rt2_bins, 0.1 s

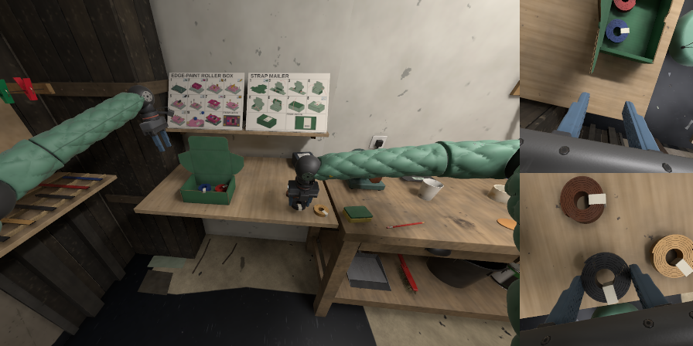R 684 -256 50, 25 -5 -97, -21 -98 0, 61. L 940 310 234, -4 -17 -99, -98 21 0, 46. Base. Head -8 31. Camera 154 -13 542, 84 -12 -52, -14 -99 0

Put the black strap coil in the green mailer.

0 133 144 133 128 128 128 124 130 127 130 128 126 126 149 128 128 128 128 128
